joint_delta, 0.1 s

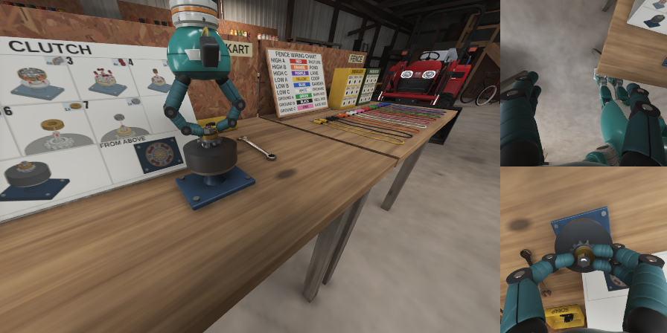R joints 84 70 -69 113 93 -87 -8, 427 -224 116, 0 0 -100, 35 94 0, 24, tips 0 -22 130, 12 19 131, -12 20 131. L joints 131 79 -88 76 -64 115 -62, 445 356 427, 0 0 -100, 0 -100 0, 126, tips 0 75 145, 12 -74 147, -12 -74 147. Torso joints 475. Base. Head -46 30. Camera 171 -65 213, 60 -62 -50, -72 -70 0

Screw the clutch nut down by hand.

R491501511500497495237499t500500500i500500500m500500500 B500500500
